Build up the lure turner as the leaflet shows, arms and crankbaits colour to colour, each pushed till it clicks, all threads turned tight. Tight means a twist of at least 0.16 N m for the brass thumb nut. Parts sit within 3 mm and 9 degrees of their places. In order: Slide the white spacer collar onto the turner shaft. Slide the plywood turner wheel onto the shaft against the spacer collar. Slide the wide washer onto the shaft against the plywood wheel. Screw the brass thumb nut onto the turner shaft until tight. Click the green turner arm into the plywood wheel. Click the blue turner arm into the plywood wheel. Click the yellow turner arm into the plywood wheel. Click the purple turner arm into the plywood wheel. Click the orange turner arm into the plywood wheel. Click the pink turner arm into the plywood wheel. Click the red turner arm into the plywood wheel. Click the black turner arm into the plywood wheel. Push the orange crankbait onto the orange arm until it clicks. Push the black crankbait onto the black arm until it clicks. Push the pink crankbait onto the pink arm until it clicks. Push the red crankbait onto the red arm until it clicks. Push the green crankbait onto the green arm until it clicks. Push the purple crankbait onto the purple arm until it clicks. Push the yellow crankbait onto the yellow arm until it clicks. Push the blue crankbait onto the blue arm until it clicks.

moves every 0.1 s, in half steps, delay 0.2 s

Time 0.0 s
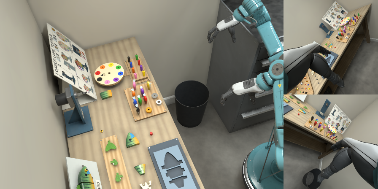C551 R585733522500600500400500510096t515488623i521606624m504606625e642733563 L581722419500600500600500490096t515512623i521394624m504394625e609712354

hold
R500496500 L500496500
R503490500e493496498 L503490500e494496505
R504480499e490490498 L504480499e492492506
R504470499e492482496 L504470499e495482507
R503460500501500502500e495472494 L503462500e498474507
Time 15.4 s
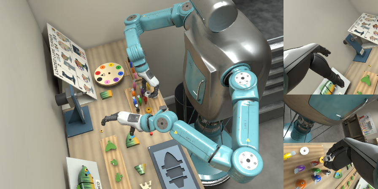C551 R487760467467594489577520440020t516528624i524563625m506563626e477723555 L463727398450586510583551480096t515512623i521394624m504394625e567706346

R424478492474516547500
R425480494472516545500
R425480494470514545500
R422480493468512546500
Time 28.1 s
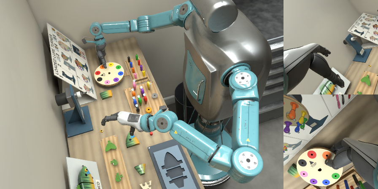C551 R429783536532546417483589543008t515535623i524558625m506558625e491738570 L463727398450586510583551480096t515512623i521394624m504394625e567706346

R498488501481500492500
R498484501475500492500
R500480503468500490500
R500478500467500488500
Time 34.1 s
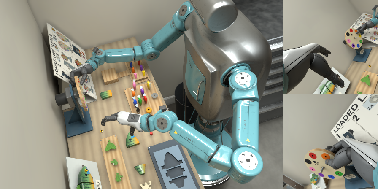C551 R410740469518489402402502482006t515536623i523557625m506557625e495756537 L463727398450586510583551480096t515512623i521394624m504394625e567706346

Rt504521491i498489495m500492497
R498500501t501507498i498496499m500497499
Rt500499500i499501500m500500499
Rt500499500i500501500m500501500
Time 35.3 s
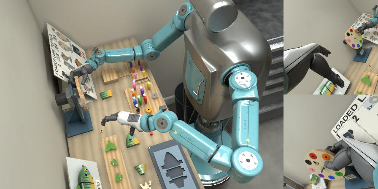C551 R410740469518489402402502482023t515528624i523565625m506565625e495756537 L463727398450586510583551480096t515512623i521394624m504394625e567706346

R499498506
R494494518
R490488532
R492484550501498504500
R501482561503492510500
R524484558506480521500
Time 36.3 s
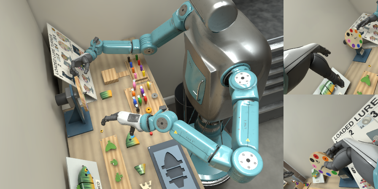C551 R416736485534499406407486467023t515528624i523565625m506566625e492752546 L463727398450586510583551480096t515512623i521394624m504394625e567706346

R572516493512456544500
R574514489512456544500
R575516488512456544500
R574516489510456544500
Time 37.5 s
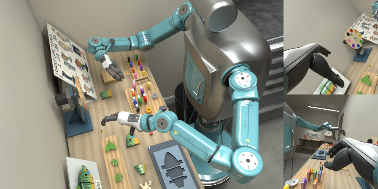C551 R463748483564570468508453412023t515528624i523565625m506566625e488747549 L463727398450586510583551480096t515512623i521394624m504394625e567706346

R576516492503456542500e492484519
R576518492501454540500e495490509
R573520492500454541500e492486506
R567526494500458538500e493490503
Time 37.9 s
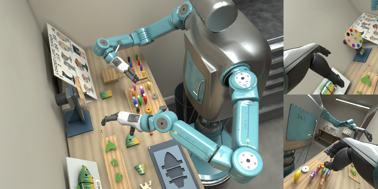C551 R479752482546588488549464421023t515528624i523565625m506566625e487744552 L463727398450586510583551480096t515512623i521394624m504394625e567706346

R560530498499460537500e497496500
R550536501498464532500e495492504
R541536503500468528500e495490507
R532536505499472524500
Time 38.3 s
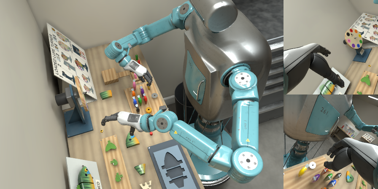C551 R491758481521598499578482441023t515528624i523565625m506566625e486742553 L463727398450586510583551480096t515512623i521394624m504394625e567706346

R524532504498476520500
R518526503499482514500
R513520503499488511500
R507512502
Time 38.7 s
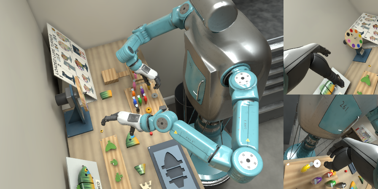C551 R497766482504600500590496457023t515528624i523565625m506566625e486742553 L463727398450586510583551480096t515512623i521394624m504394625e567706346

R503506500500498503500
hold
hold
R500500500
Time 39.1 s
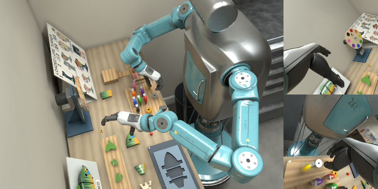C551 R498768482500600500592500461023t515528624i523565625m506566625e487743553 L463727398450586510583551480096t515512623i521394624m504394625e567706346

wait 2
R500512500t500494500i500507500m500507500
R501526502500498500500t500490500i500511500m500511500
R501538502
R500544500
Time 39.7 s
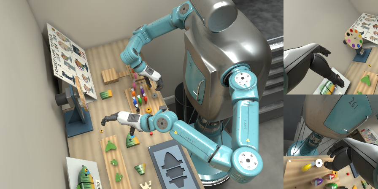C551 R498770482500600500592500461029t515525624i523569625m506569625e488744554 L463727398450586510583551480096t515512623i521394624m504394625e567706346

R500548500
R500546500
R500538500
R500532500
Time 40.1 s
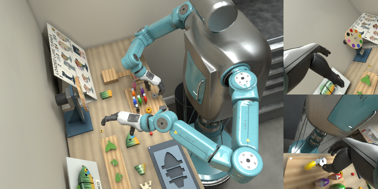C551 R498779482500600500592500462043t515518624i523576625m506577625e490747555 L463727398450586510583551480096t515512623i521394624m504394625e567706346

R500524500
R500518500
hold
R500502500
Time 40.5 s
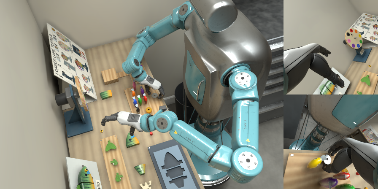C551 R498785482500600500592500462044t515518624i523576625m506577625e492749555 L463727398450586510583551480096t515512623i521394624m504394625e567706346

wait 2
Rt500505500i500496500m500495500
hold
Ri500496500m500495500
Rt500503500i500496500m500495500
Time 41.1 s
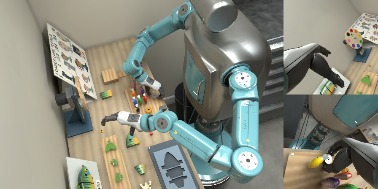C551 R498786482500600500592500462039t515520624i523574625m506574625e492749555 L463727398450586510583551480096t515512623i521394624m504394625e567706346

Rm500495500
Rt500503500i500496500m500495500
Ri500497500m500495500
Rt500498501i500496501m501500500
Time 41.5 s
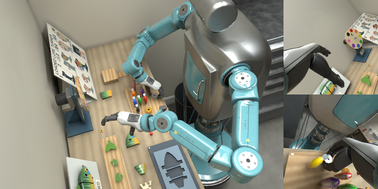C551 R498786482500600500592500462030t515523624i523569625m506568625e492749555 L463727398450586510583551480096t515512623i521394624m504394625e567706346

Rt500498500i500496500
Rt500501500i500501500m500498499
Rt500506499i500499499m499495499
hold
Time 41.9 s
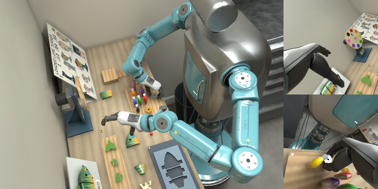C551 R498786482500600500592500462030t515522624i524567626m507567625e492749555 L463727398450586510583551480096t515512623i521394624m504394625e567706346

R500492500
R500476500m500497499
R497458500498500507500
R493444498495500519500
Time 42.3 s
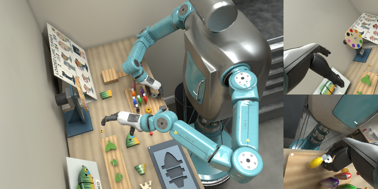C551 R498784482500600500592500461028t515523624i524567625m506566626e491748555 L463727398450586510583551480096t515512623i521394624m504394625e567706346

R486436496491500533500
R479430494487500541500t500505499i500498500
R466434489485500548500
R446442482485500551500
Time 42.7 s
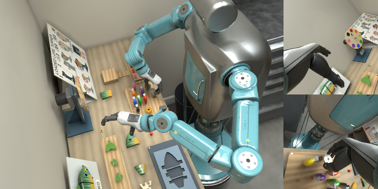C551 R495771481479598494590517461028t515523624i524567625m506566626e488743556 L463727398450586510583551480096t515512623i521394624m504394625e567706346

R427452477483500552500t500505499
R415460471482500554500m500496499
R408466469483500555500
R405468469483500555500t500506499
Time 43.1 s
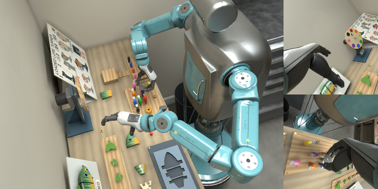C551 R479759476445581483579544457028t515524624i524567625m506566626e483737556 L463727398450586510583551480096t515512623i521394624m504394625e567706346

R402470468483500555500
R402470468483500555500
R404472470483500555500
R406474470483500552500
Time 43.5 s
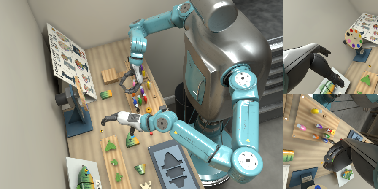C551 R458752469418551475556566450028t515524624i524567625m506566626e482735556 L463727398450586510583551480096t515512623i521394624m504394625e567706346

R411478472485500548500
R416480473488498543500
R423486475491498536500
R433492477491500528500
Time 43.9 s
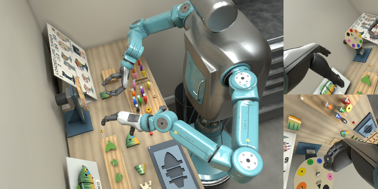C551 R439745463406518471532576443028t515524624i524567625m506566626e483736556 L463727398450586510583551480096t515512623i521394624m504394625e567706346

R445498483492500519500
R457502486494500512500
R472502491498500507500
R486502496
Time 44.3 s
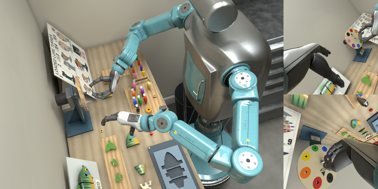C551 R427743459404501471520577439028t515524624i524567625m506566626e483737553 L463727398450586510583551480096t515512623i521394624m504394625e567706346

R493502498
R497502500
R500500500
hold
